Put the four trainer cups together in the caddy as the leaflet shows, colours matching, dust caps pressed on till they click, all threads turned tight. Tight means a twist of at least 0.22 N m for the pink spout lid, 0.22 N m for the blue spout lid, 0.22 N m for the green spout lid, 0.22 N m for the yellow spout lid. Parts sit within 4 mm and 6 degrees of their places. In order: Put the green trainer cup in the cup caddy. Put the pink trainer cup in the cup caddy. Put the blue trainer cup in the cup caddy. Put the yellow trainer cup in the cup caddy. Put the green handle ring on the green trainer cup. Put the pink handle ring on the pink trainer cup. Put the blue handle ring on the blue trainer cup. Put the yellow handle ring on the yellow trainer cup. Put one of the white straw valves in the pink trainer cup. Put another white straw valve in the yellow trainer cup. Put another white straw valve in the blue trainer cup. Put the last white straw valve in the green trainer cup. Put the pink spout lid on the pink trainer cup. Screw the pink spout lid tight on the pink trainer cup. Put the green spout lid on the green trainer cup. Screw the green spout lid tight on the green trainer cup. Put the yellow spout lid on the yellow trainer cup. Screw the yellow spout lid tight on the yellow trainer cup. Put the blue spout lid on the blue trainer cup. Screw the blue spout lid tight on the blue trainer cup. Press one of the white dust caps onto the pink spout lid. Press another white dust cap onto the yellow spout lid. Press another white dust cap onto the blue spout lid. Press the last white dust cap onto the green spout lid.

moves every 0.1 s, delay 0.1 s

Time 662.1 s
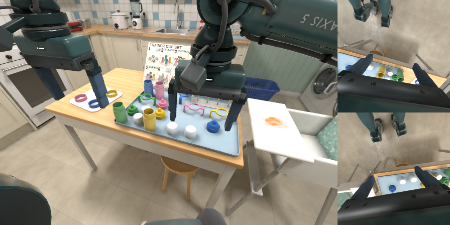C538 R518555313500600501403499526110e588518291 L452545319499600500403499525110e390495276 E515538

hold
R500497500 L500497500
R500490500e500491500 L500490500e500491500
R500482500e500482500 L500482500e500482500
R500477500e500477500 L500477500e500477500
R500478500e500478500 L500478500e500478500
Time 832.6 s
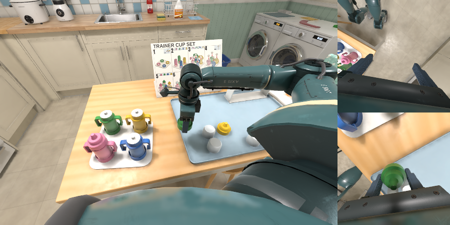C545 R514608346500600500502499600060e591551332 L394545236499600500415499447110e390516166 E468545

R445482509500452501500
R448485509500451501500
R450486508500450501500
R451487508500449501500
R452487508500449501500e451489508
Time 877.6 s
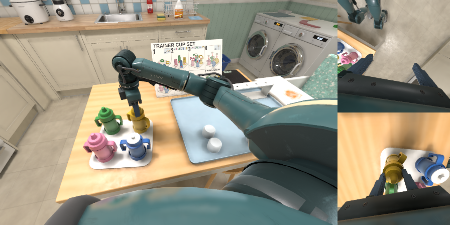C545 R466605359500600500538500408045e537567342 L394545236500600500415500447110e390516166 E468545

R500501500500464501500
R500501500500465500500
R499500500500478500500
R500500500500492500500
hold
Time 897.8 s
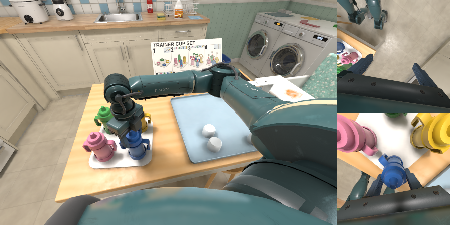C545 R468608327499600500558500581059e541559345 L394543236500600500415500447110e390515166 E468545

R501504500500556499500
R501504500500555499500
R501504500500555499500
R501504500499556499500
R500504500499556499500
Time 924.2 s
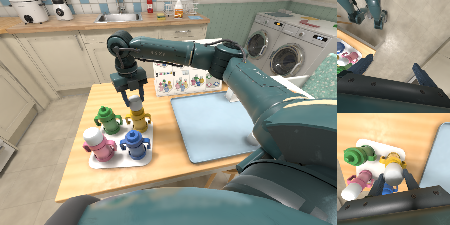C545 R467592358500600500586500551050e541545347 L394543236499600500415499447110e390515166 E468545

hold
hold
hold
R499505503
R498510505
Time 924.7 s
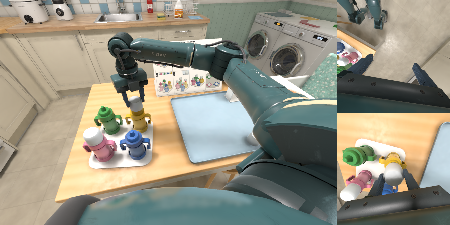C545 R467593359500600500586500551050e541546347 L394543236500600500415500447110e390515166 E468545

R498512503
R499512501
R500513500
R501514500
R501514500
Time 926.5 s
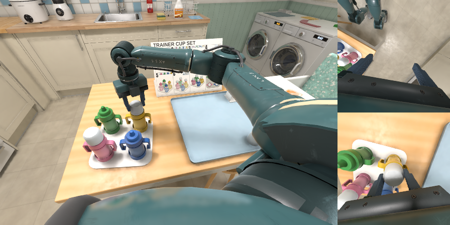C545 R466599360500600500586500551052e541549346 L394543236500600500415500447110e390515166 E468545

hold
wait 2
R500502500
R500504500
hold
hold
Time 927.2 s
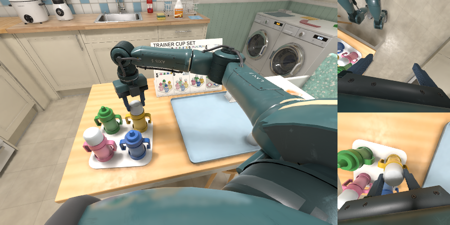C545 R466599360500600500586500551052e541549346 L394543236500600500415500447110e390515166 E468545

R501501500500500499520
hold
hold
hold
hold
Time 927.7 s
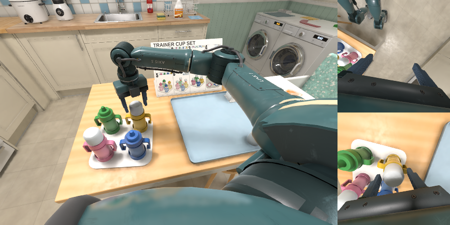C545 R467600360501600500586499551072e540549346 L394543236500600500415500447110e390515166 E468545

hold
R499493500
R500485500
R503476499
R510472499
R527478497500503500500
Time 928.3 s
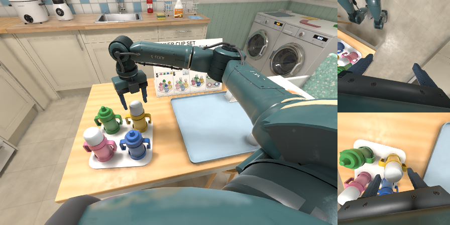C545 R467592359500600500586500551072e542545347 L394543236500600500415500447110e390515166 E468545

R545489494499507500500
R556500492499510500500
R561506490499512500500
R563510490499514500500
R565512490500516500500
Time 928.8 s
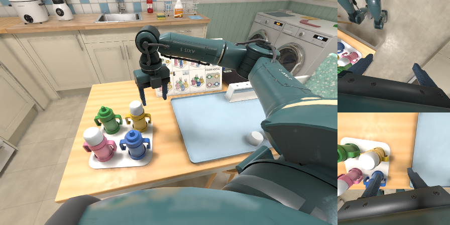C545 R490589356500600500592500539072e564545345 L394543236500600500415500447110e390515166 E468545

R565512490500518499500
R563511490499518499500
R562512491499519500500
R563512491499519500500
R563511490499519500500
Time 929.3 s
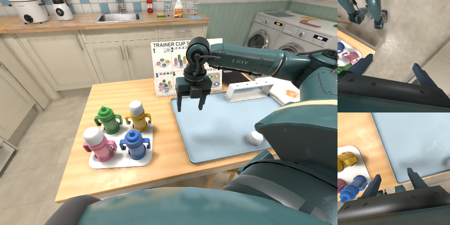C545 R524595352500600500600500508072e596545329 L394544236500600500415500447110e390515166 E468545

R562511490500519499500
R562511491500518499500
R563511491500518500500e530486444
R563511491500517500500e522489447
R562512491500515500500e516490450
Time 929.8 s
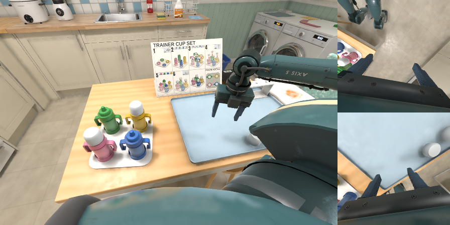C545 R558601347500600500596500473072e618538301 L394543236500600500415500447110e390515166 E468545

R562515492500513500500e511488454
R560518491500511499500e507491461
R549523493500508499500
R535527495500504500500
R520526497
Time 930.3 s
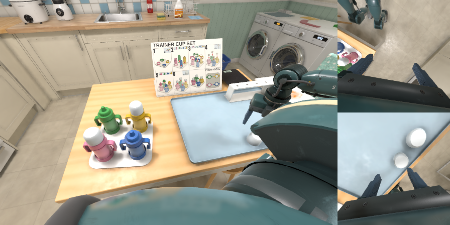C545 R589610342500600500588500452072e623533279 L394544236500600500415500447110e390515166 E468545

R507519499
R501510500
hold
hold
R499500500
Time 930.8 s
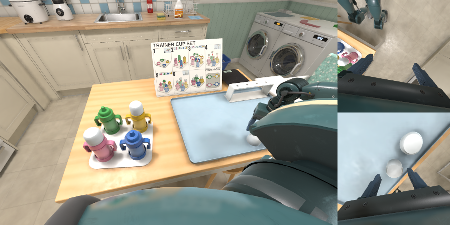C545 R595619342500600500588500452072e623533279 L394544236500600500415500447110e390515166 E468545

hold
hold
hold
R501504500500501500500
R501509500
R501515500
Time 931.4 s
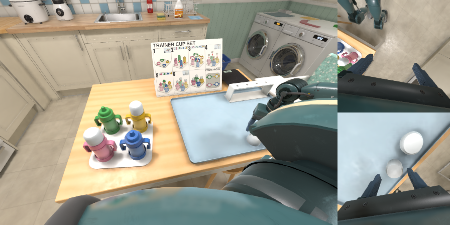C545 R595620342500600500587500451072e623533280 L394544236500600500415500447110e390515166 E468545

R501519500
R501517500
R500511500e500505503
R500505500
hold
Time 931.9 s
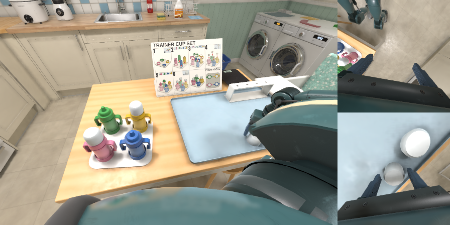C545 R595627342500600500587500451072e623535283 L394544236500600500415500447110e390515166 E468545

R500500500
hold
hold
R500500500500500500474
hold
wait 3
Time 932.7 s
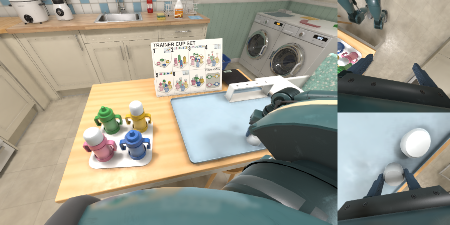C545 R595627342500600500587500451053e623535283 L394544236500600500415500447110e390515166 E468545

hold
R500500500500500500492
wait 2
R500500500500500500504
R500496500
R499490500
R496478499
R490465499500499500500
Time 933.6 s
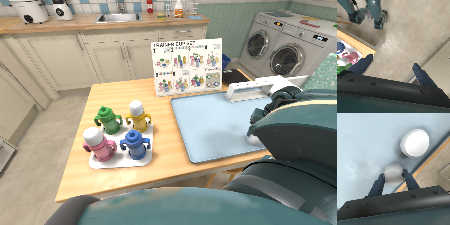C545 R594624341500600500587500451050e623534281 L394543236500600500415500447110e390515166 E468545

R477458498500497500500
R462459495500494500500e500502500
R450465493499491500500e499506512
R443473493499488500500e497507525
R439480493499486500500e493509538
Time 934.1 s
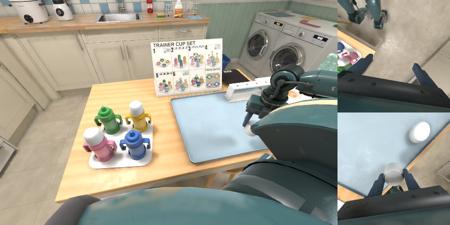C545 R577604339500600500592500460050e623534284 L394544236499600500415499447110e390515166 E468545

R439485492499485500500e489511545
R438488492500483500500e483512552
R438490492500482501500
R437489492500481501500
R437489492500480500500
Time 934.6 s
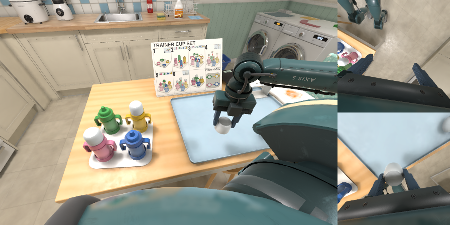C545 R543597335500600500599500489050e612541312 L394544236499600500415499447110e390515166 E468545

R438490492500480500500
R437490493500481500500
R437490493500481501500e437506547
R437490492500481501500e434503539
R438490492500483500500e434500532
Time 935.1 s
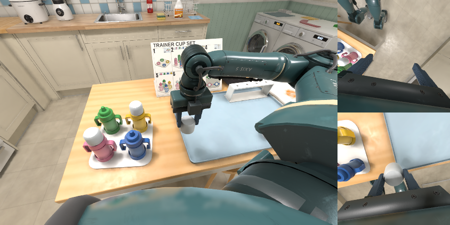C545 R513592331500600500598499522050e587546335 L394544236499600500415499447110e390515166 E468545

R438490493500484500500
R439491493500486500500
R439492493500488501500
R447499493500491501500
R462507495500495501500
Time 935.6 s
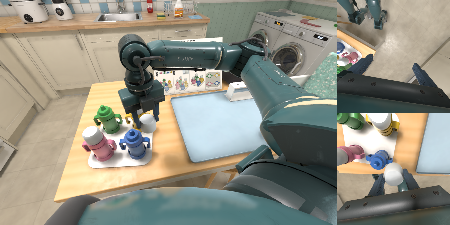C545 R480585327501600500588499548050e551544347 L394542236499600500415499447110e391514166 E468545

R478514498500498501500
R491516499
R498513500
hold
hold
